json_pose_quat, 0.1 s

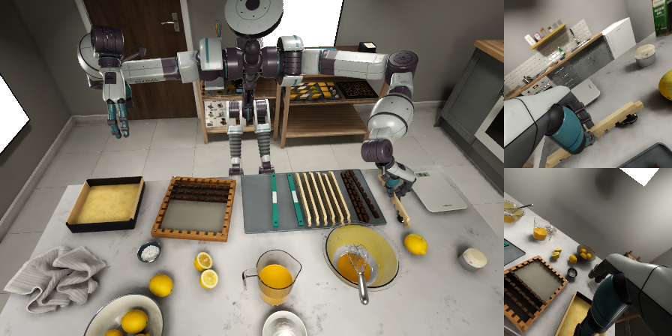R 572 -475 364, 0 -1 -100, 100 0 0, 119, tips 21 -14 152, 30 130 154, 6 130 155. L 732 513 52, 0 8 -100, -5 -100 -8, 4, tips 22 -46 153, 30 -71 154, 5 -71 154. Base. Camera 1414 -140 913, -71 8 -70, 10 99 0
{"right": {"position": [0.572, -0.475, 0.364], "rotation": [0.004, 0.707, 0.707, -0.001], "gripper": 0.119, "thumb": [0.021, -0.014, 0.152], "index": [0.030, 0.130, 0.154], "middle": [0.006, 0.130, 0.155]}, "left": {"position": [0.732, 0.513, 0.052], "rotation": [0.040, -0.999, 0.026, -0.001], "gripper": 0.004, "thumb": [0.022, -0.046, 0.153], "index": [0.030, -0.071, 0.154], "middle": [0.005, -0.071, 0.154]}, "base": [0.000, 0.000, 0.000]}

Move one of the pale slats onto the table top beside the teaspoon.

{"right": {"position": [0.573, -0.475, 0.364]}, "left": {"position": [0.732, 0.514, 0.043], "rotation": [0.040, -0.999, 0.027, -0.004], "gripper": 0.000, "thumb": [0.023, -0.060, 0.148], "index": [0.029, -0.062, 0.151], "middle": [0.006, -0.065, 0.152]}}
